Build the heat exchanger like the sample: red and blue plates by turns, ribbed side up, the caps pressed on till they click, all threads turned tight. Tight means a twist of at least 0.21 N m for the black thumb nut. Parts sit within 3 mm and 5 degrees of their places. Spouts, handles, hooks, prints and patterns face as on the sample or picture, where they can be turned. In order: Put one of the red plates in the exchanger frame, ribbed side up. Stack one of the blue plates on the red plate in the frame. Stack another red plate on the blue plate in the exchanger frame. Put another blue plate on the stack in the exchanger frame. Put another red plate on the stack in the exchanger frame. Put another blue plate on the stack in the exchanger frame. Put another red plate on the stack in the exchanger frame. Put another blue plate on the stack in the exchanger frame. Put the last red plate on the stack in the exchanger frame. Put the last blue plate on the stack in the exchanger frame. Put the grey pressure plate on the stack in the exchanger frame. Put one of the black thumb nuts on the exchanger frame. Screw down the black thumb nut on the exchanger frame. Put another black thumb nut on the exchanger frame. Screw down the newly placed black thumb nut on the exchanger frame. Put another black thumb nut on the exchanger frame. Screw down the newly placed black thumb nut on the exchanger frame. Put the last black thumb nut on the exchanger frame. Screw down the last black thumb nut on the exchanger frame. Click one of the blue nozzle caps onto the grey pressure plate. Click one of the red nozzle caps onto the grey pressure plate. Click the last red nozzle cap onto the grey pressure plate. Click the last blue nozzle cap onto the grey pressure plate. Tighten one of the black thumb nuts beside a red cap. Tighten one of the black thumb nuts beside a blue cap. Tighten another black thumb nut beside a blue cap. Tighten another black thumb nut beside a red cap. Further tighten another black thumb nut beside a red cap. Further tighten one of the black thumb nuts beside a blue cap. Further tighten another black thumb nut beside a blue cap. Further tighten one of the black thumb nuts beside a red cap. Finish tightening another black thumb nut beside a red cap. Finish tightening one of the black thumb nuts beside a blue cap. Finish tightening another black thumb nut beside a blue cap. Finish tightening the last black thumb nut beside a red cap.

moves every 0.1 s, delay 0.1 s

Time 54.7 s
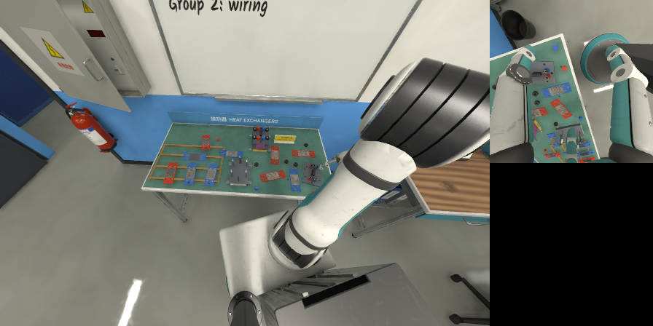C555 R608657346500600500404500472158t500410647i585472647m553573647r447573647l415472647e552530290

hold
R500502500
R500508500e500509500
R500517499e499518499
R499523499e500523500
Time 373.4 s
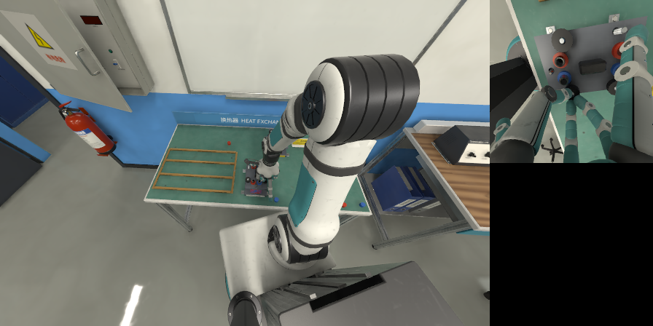C555 R527677352500600500587500549008t500489646i608465633m507510647r493510647l387464629e534530296

R501500499500448500500
R501499499500448500500
R500499500500449500500
R500500500500449500500
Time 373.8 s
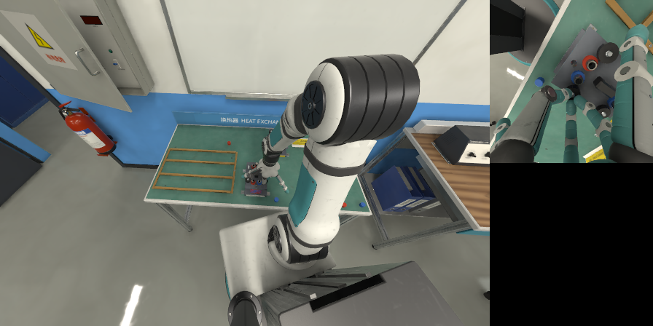C555 R527677352500600500527500596008t500489646i608465633m507510647r493510647l387464629e534530296

R501500500500448500500
R501500499500448500500
R501499499500448500500
R501499500500448500500
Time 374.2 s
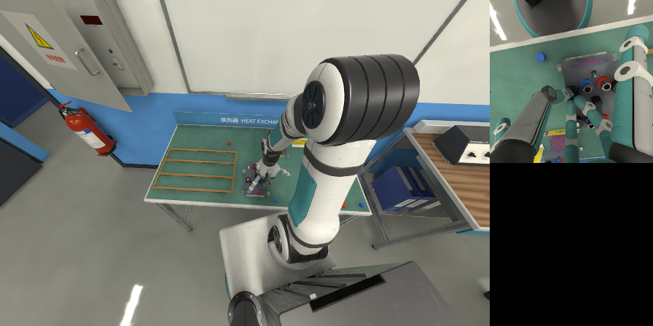C555 R526678352500600500452500588008t500489646i608465633m507510647r493510647l387464629e534530296

R501500500500449500500
R501500499500449500500
R501500499500448500500
R501499500500448500500
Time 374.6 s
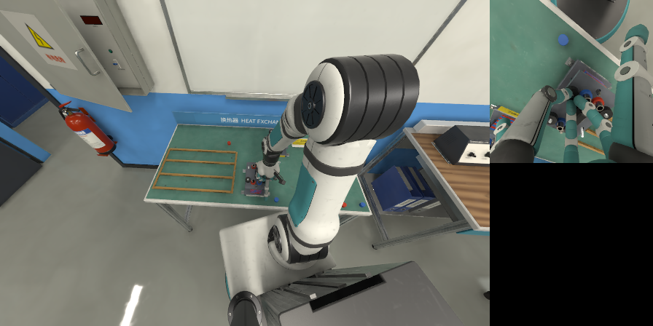C555 R527678352500600500402500520008t500489646i608465633m507510647r493510647l387464629e534530296

R500499500500448500500
R500500499500450500500
R501505499500466500500
R501509499
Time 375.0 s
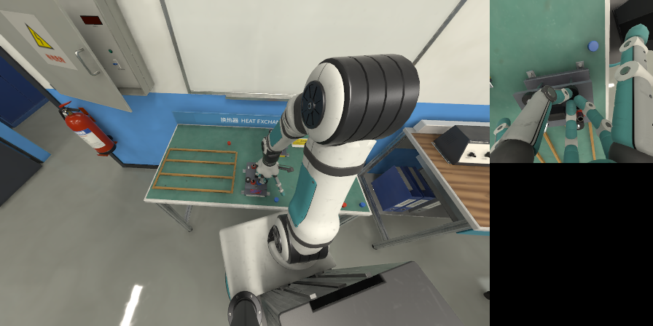C555 R526678352500600500411500454008t500489646i608465633m507510647r493510647l387464629e534530296

R501509500500515500500
R501509500500538500500
R502509499500550500500
R502509499500553500500t500499501m498501501
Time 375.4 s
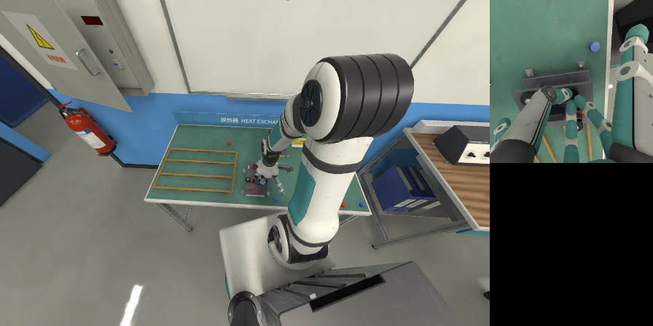C555 R526678353500600500406500467007t500489646i608465633m508509646r494509646l387464629e534531298

R502509499499553500500
R502510499499553500500
R502510499499553500500
R502510499500553500500m497501501
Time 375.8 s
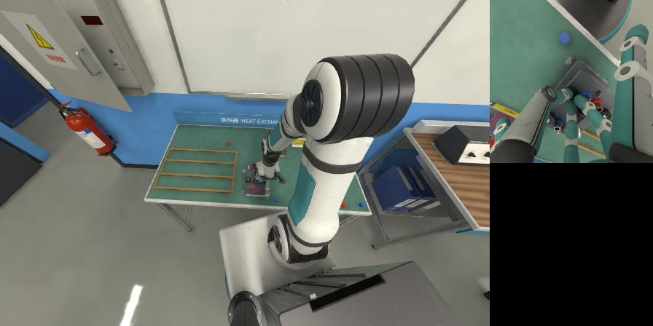C555 R526678353500600500410499543007t500489646i608465633m508509646r494509646l387464629e534531298

R502510499499554500500
R502511498499554500500t500498501r499501501
R502511498499553499500r499501501
R502511498499553499500t500498502
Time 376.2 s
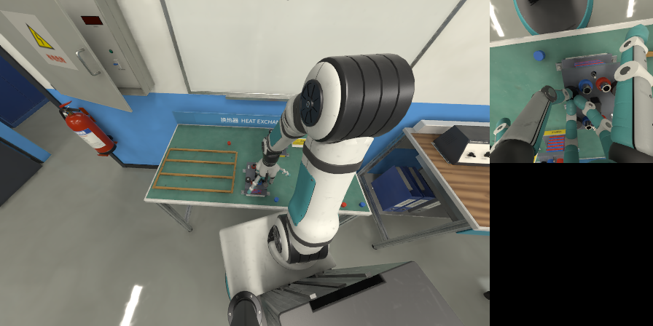C555 R526678353499600501466499594006t500489646i608465633m508509646r493509646l387464629e534531298

R502511498499553500500m497502501
R502511497499553500500
R502511497499553500500m497502501
R502511497499553500500
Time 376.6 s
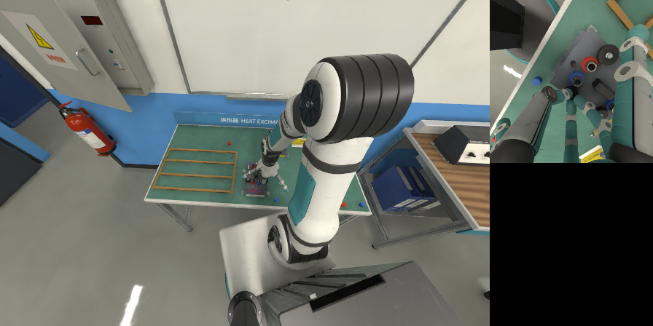C555 R526678354500600501541499591006t500489646i608465633m507509647r493509646l387464629e534531298

R502511497499553500500t500497502
R502511497499553500500
R502511497499553500500r499501501
R501512497499553500500t500496501m496502500
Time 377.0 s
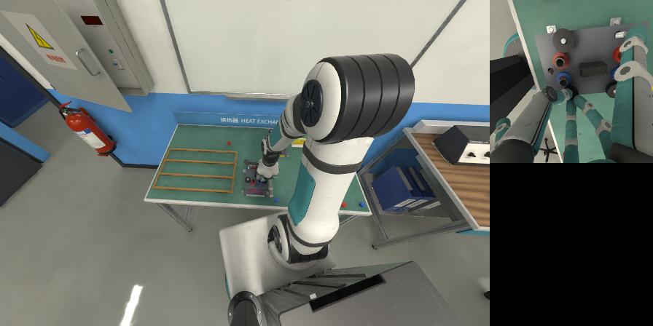C555 R526678354500600501593500536006t500490647i608465633m507509647r493509646l387464629e534531298

R501512497499553500500
R501511497499554500500
R500511498499554501500t500496502m497503501r499502502
R500511498499553501500r498502502
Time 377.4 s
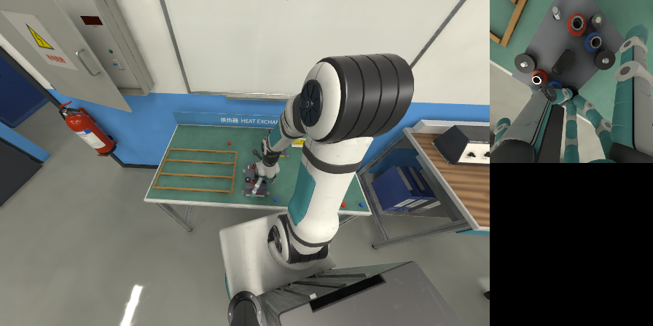C555 R526679353500600501592500460005t500489646i608465633m507507646r494509646l387464629e534531298

R500511498499553500500m495506502
R499511498499542500500r495501503
R499511499500522500500t500495503m495508502r494501503
hold
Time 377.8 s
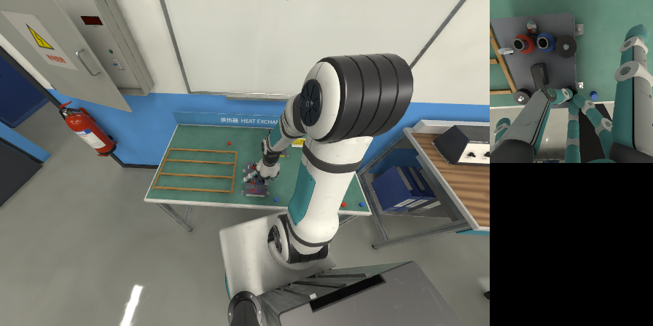C555 R527679353500600500544500410005t500489646i608465633m509505646r498511646l387464629e534531298

Rm495510502r492501503
R500511499m495511502r491500503
R500507499t500490504m497514503r487503504
R500501498t500486504m501515503r484506504
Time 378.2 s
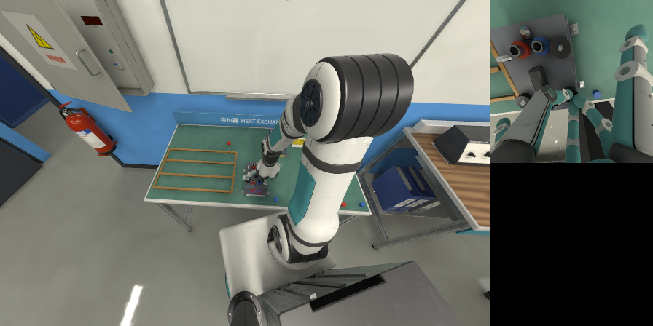C555 R526679353500600501539501408005t500490646i608465633m508507646r497511646l387464629e534531298

R499496498t500484503m503509501r483507503
R499492499t500487502m505502500r488508502
R504491502500499500500t500502499m503497499r502501499
R511495506500497500500t500504498m503500499r505501498
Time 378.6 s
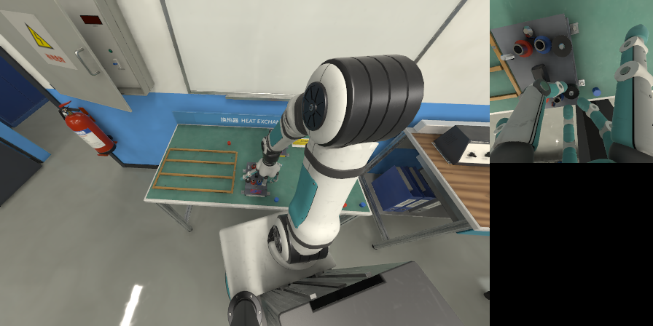C555 R526676352500600500539500408031t500474649i608465633m510516647r480517649l387464629e534530295

R524499514500492500500t500501498m504504500r504502498
R539500524500486500500t500494499m505507500r500506499
R550500532500481500500m505507500
R556500535500479500500r498504500
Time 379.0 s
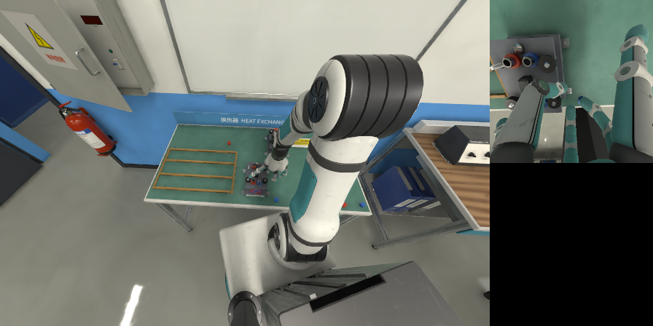C555 R539675360500600500553500415034t500475647i608465633m514520647r485520647l387464629e537531298

R558500535500479500500
R558500535500479499500r499501500
R557500535501478499500
R557500536501478499500
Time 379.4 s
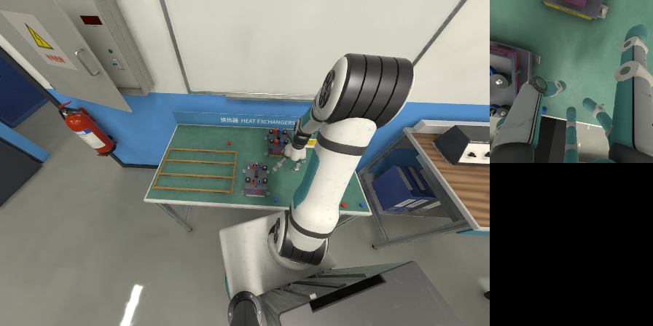C555 R563676376499600500577500436040t500472647i608465633m517523646r483523647l387464629e546536310

R558499536500478499500
R558499535500478499500
R557500535501478500500
R556500535501479500500
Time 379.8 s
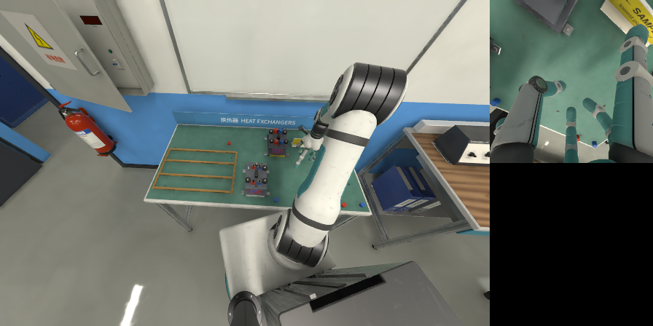C555 R588676391499600499593500465040t500472647i608465633m517523646r483523647l387464629e557544321

R556499535501479499500
R556499535501478499500
R556499534501478499500
R555500534501479499500
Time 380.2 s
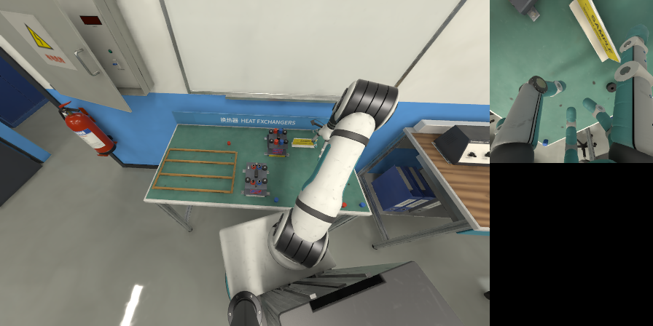C555 R612676407499600500600501496041t500472647i608465633m517523646r483523647l387464629e569557331

R550505531501481499500
R542516527501484499500
R532528521501488499500
R518537512501493499500
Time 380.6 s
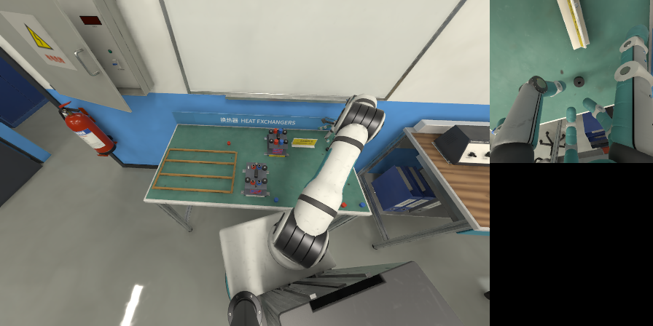C555 R633681420499600500597501523041t500472647i608465633m517523646r483523647l387464629e580577340

R508535505501497499500
R502523501
R500512500
R499504499
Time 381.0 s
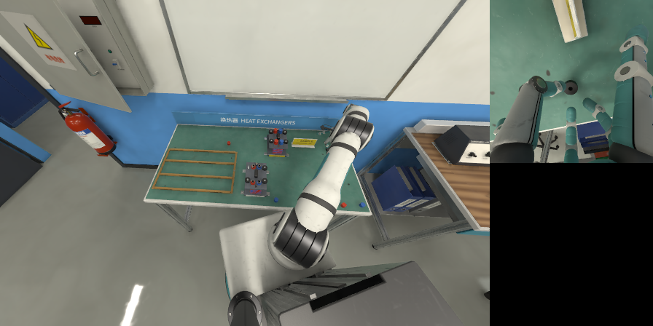C555 R636694422500600500596500527041t500472647i608465633m517523646r483523647l387464629e584592344

hold
hold
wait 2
R498498499
hold
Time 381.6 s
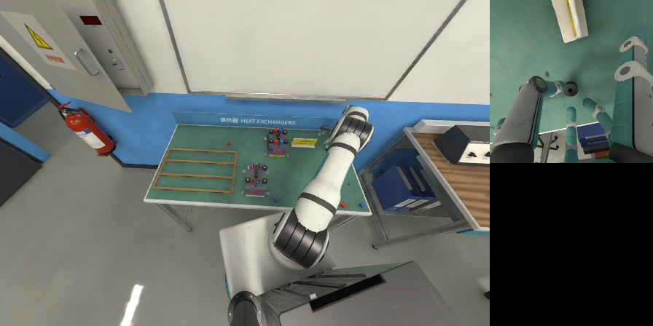C555 R636695422500600500596500527041t500472647i608465633m517523646r483523647l387464629e584592344

hold
hold
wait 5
R499503498
R498507498500499500500
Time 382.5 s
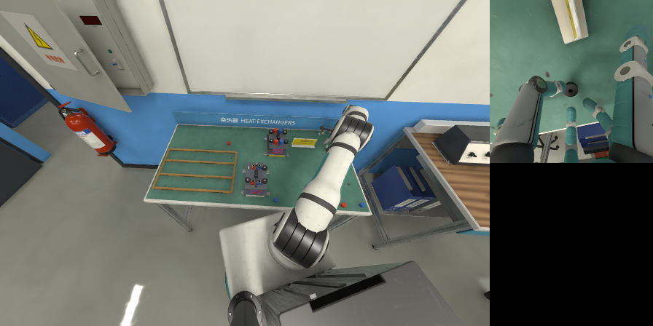C555 R636695422500600500596500527041t500472647i608465633m517523646r483523647l387464629e584592344

R498511498
R499511498
R499510498
R500507499t500503500m499499501r501498500
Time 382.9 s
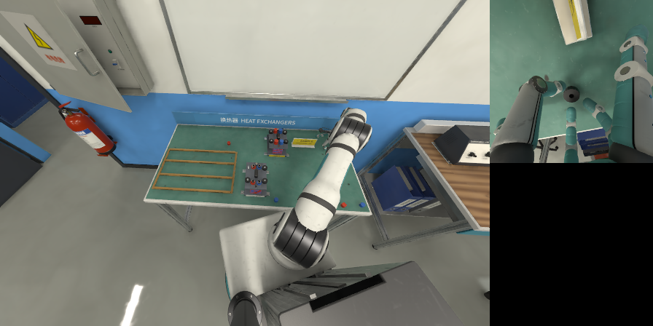C555 R636699422500600500596500528041t500472647i608465633m517523646r483523647l387464629e584594344

R500504499t500506500m497496501r503496500
R499501499m497496500
Rt500506500m496495500r504496500
Rt500506500m496495500r504495500
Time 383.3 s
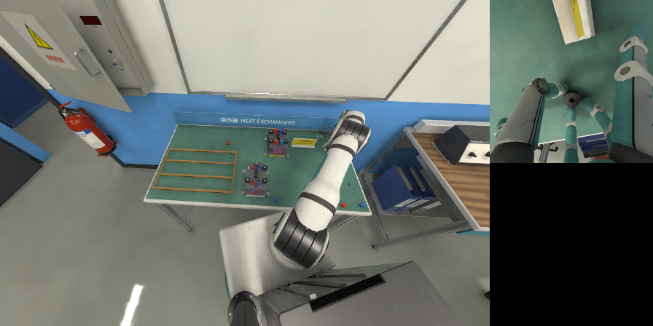C555 R636702422500600500596500528033t500477647i608465633m515521647r485520647l387464629e584596345

Rt500506500m496495500
Rt500502499m499498499r501499499
R500499499t500506496i503499497m496495497r503495497l502500501
Rt500511493i501500500m494492494r506492494l506502505
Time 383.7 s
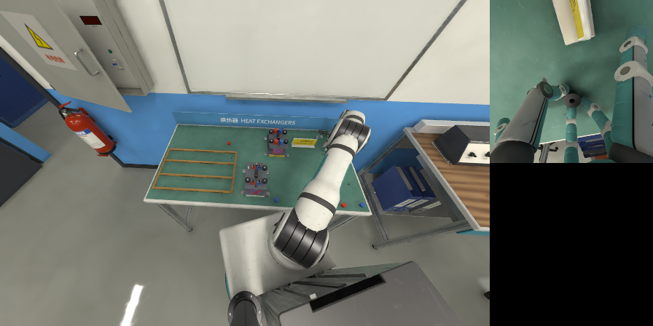C555 R636702422500600500596500528026t500480648i608465633m513518648r487518648l387464629e584596345

R500497499t500514492i497501502m492489493r508490494l506502505
R499494499i495502504l506502505
R499490499i494502505r507490494l506502505
R499487499i494502504l506502505
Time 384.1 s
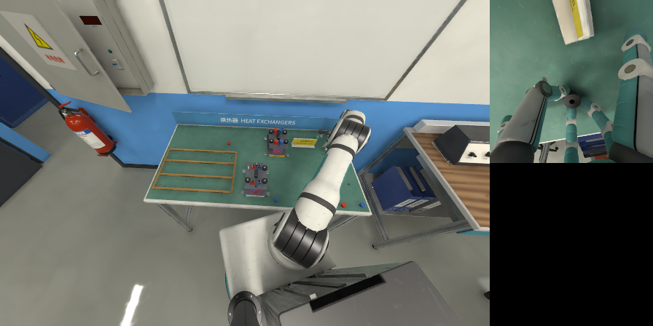C555 R636701422500600500596500528024t500482646i606466635m512517647r488517646l393465634e584596345

R499484499i494502504l506502504
R499484499l506502504
R500489499i494502504l507502504
R500495498i494502504l507502504
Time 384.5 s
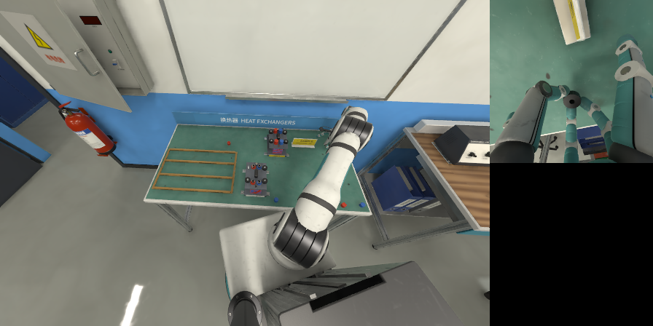C555 R636695422500600500596500528024t500482646i599468640m512517647r488517646l400468639e584592344

Rl507502504
Rl506502503
R498498499
R495493498500498500500
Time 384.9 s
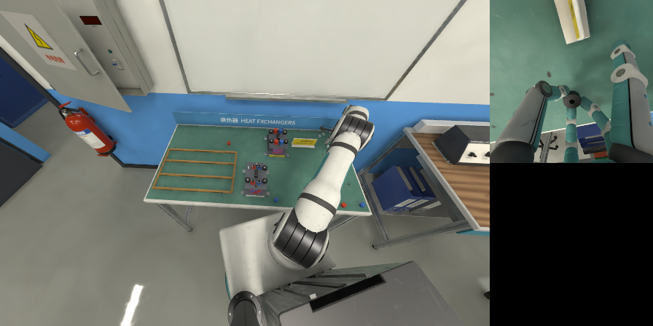C555 R636695422500600500596500528024t500482646i594470644m512517647r488517646l408470644e584591344

R489485495500496500500
R475471490500490500500
R461460485500484500500
R449459481500480500500
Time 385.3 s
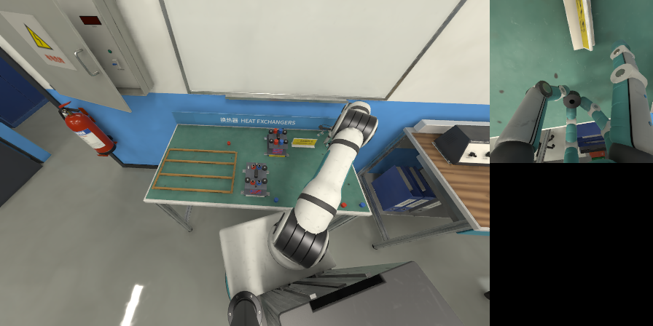C555 R630689420500600500594500535024t500482646i593470644m512517647r488517646l410471644e580582342

R443466478500477500500
R440479477499475500500
R440491477499475501500
R440498477499475501500
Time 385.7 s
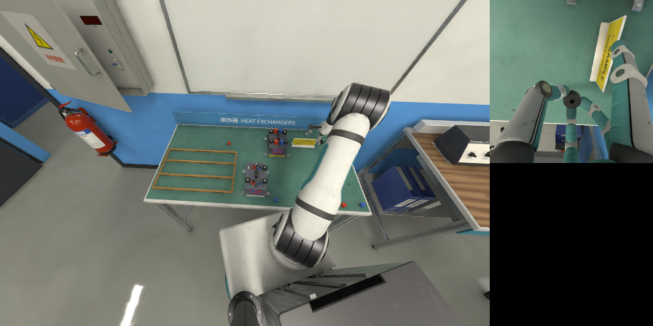C555 R607675411501600500577499564024t500482646i593470644m512517647r488517646l410471644e567559333

R440499477500475501500
R440499477500475501500
R440499477500475500500
R441499477500476500500
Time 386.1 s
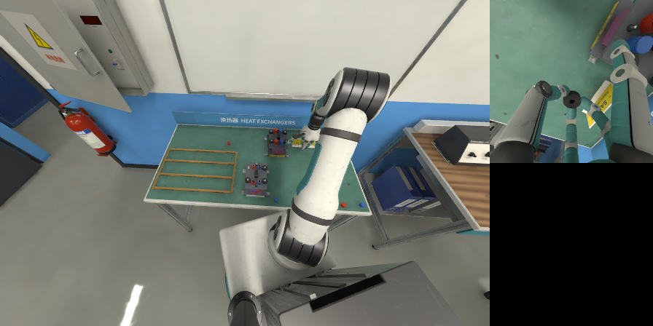C555 R581674402500600500547500588024t500482646i593470644m512517647r488517646l410471644e555548326

R441499477500476501500
R441499478499475501500
R441499478499475501500
R441499477500475501500
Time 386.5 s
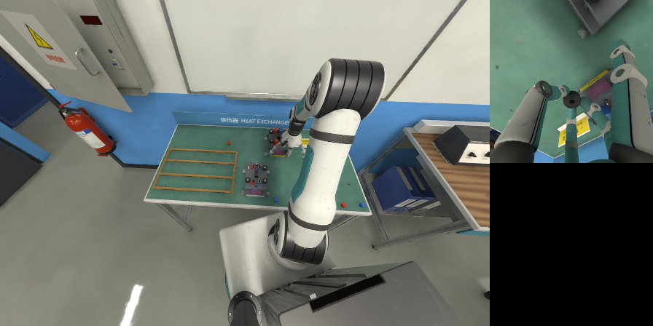C555 R555674392500600500512500599024t500482646i593470644m512517647r488517646l410471644e544541319

R441499477500476501500
R441499477500476500500
R442499478500476500500
R446499479499477501500
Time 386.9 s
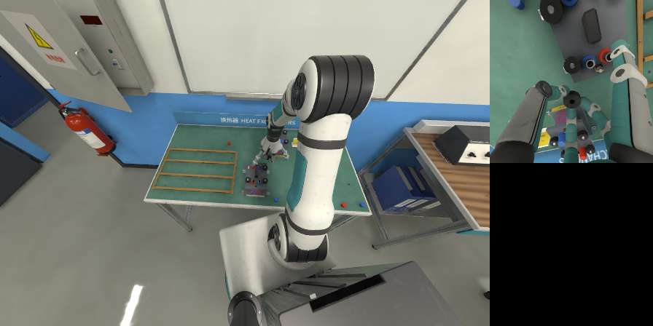C555 R530674382501600500475500597024t500482646i593470644m512517647r488517646l410471644e534537313

R452499481499479501500
R464500486500485501500
R477500491500490501500
R490503496500495501500
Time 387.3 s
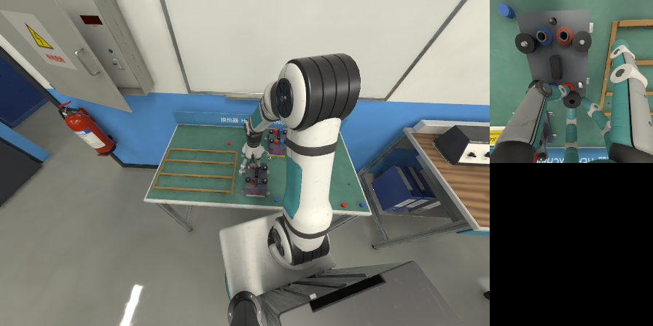C555 R509674375501600500447500585024t500482646i593470644m512517647r488517646l410471644e527536309

R498506499
R501505499
R501501499500500501500
hold
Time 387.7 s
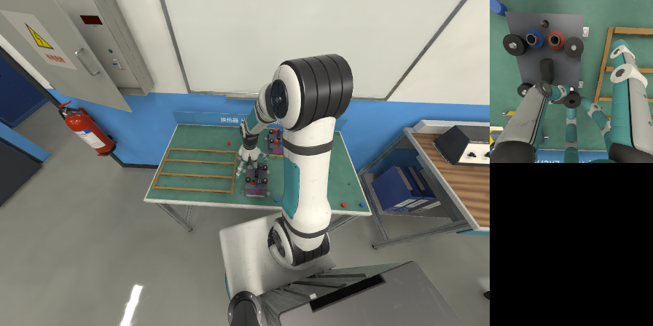C555 R506676373500600500443500582024t500482646i593470644m512517647r488517646l410471644e526536310

hold
R501499500
hold
R502499500
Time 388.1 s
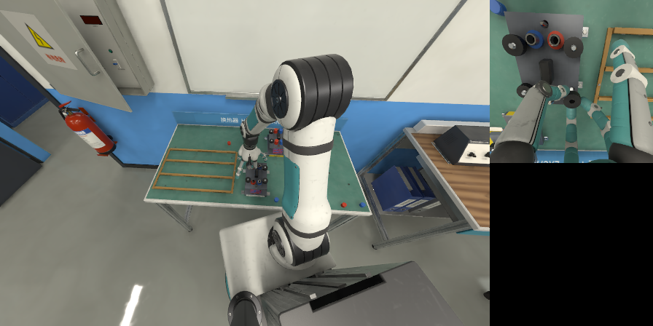C555 R506676374500600500443500582024t500482646i593470644m512517647r488517646l410471644e526536310

R502500500
R502500500
Rt500512494i500500499m491490493r508491494l501500501
hold
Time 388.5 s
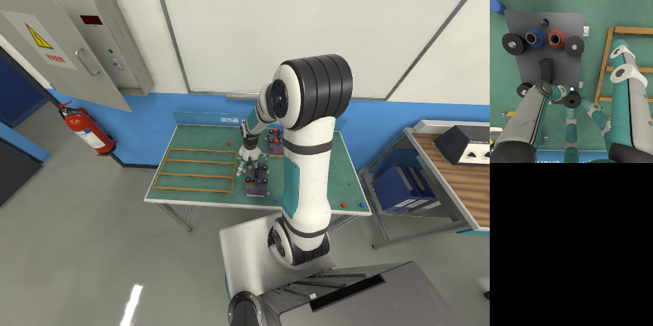C555 R506677374500600500443500582024t500482646i593470644m512517647r488517646l410471644e526536310

hold
Ri497501501m492490494
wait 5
R501499499
R501499498
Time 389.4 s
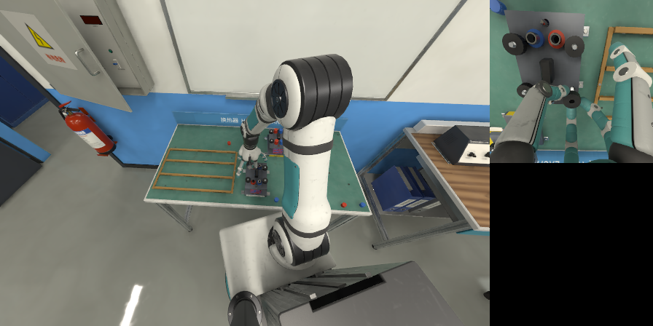C555 R506676374500600500443500582024t500481647i590471644m512517646r488517646l411471645e526536310

R501500498
R501501499
R501502500
R501502500
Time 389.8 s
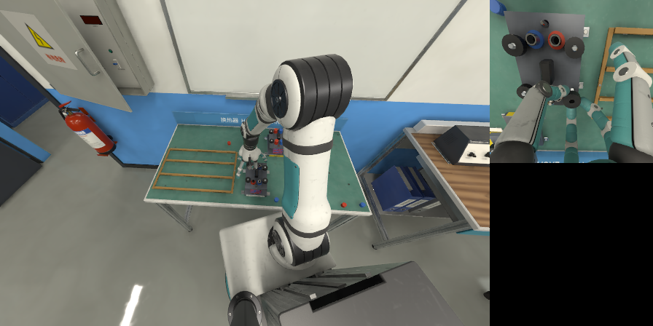C555 R506677374500600500443500582024t500481647i590471644m512517646r488517646l411471645e526536311

R501502499
R501502499
R501504499
R501505499
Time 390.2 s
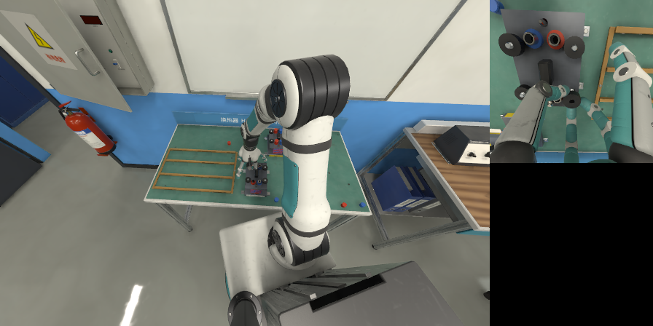C555 R506679374500600500443500582024t500481647i590471644m512517647r488517646l411471645e525537312

R501505499
R501504499
R501503499
R501502499
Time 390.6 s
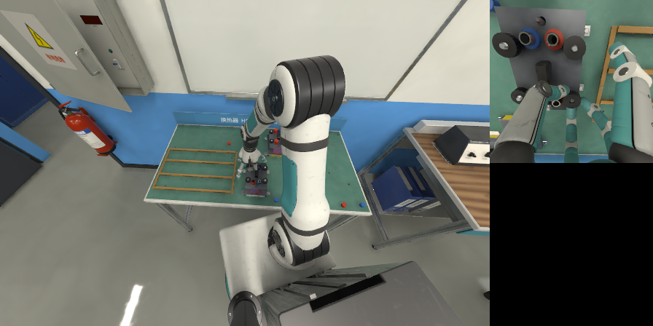C555 R506681374500600500443500582024t500482646i590471644m512517647r488517646l411471645e525538313

hold
Ri499500501m493490494r507490494
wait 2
Rt500507497m495494497r504494497
Rt500501499i500500499m499499499r501499499
Rt500499500m500501500r500501500
hold
Rt500499500i501500500m501500500r500501500
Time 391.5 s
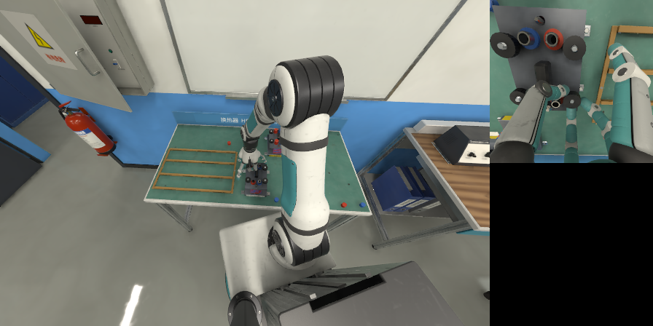C555 R506681373500600500443500582027t500481647i589471645m513518647r487518647l411471645e525538314

Rt500499500m501500500
Rt500496500m503503500r498503500
Rt500494500i510497495m503504499r497504499l489497494
Ri513496492m502503500l485495491
Ri513496492m500501500r499501500l482494488
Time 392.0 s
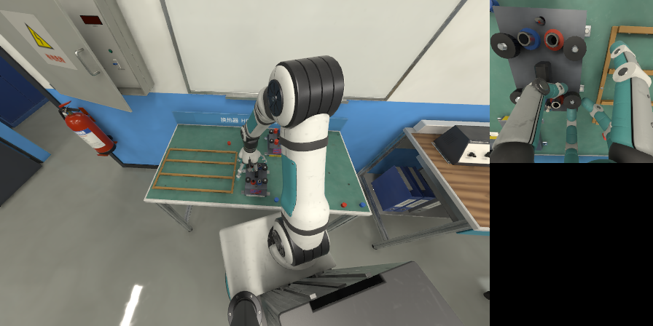C555 R506681373500600500443500582035t500476647i594470643m515521647r485522646l406469643e525538314

Ri512496491m500499500r500499501l488496491
R501498500i511496491l491497492
R501494500m500499500l494498495
R500487501i505498496
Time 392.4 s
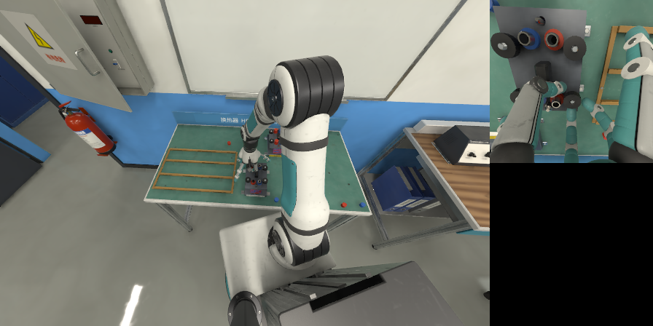C555 R506681373500600500443500582037t500474647i609465632m516521647r485522647l391464632e525538314

R500484501i503499498
R500488500
R501494500500493500500
R501498500500477500500
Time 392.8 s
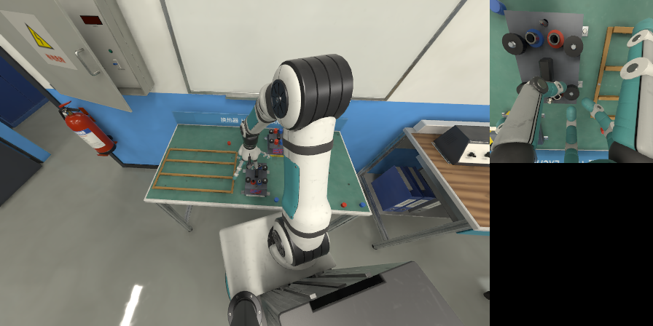C555 R506676374500600500442500582036t500474647i613463629m516521647r485521647l387463629e526536310

R501500499500463500500t500503500m498498500r502497500
R501500499500457500500t500506500m496495500r504494500
R501499499500456500500t500509500m494492500r506492500
R501499499500456500500t500511500m493491500r507490500
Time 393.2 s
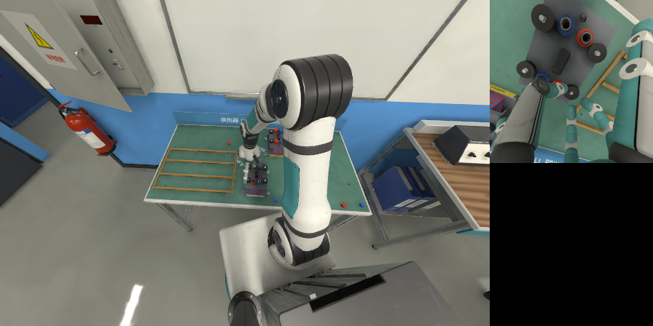C555 R506676374500600500408500540029t500478647i613463629m514518647r487518647l387463629e526536310

R501499499500457500500t500505500m496495499r504494499
R501499499500457500500t500505500m496495499r504495499
R501499499500456500500t500503498m498497498r502497498
R501499499500456500500t500501500m500499500r501499500
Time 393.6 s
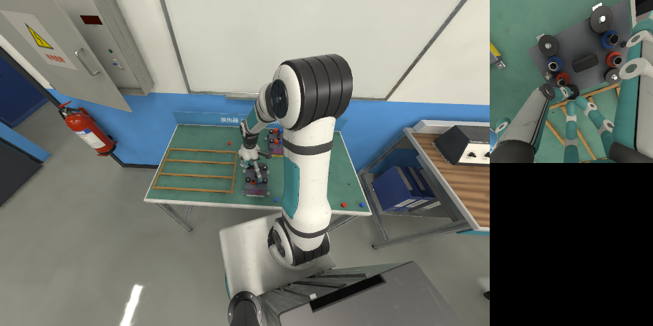C555 R506676374500600500403500476011t500486647i613463629m508511647r492510647l387463629e526536310

R501499499501457500500t500501500m500499500r501499500
R501499499501457501500t500505498i499500501m497497498r503496498l501501501
R501499499500456500500t500502500i500500499m499499500r501500500l500500499
R501499500500456500500t500503498i499500500m498498498r502497498l500501500
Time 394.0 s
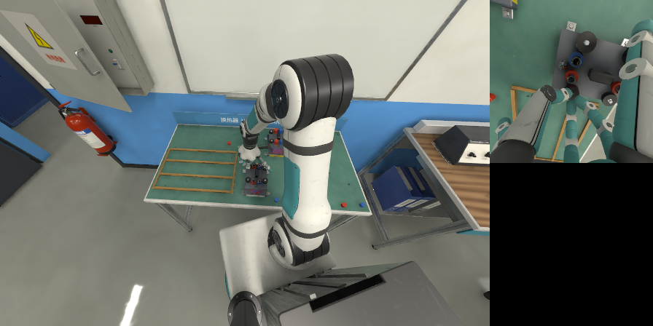C555 R506676374500600500438500422006t500490645i612463630m507509646r493508646l388464630e526536310

R501500500500457500500t500498502i501500499m500501501r500502501l499500499
R502499499500457500500i504499496r500501500
R501501499500463500500t500498501i504499496m499501501
R501508499500480500500m499500500
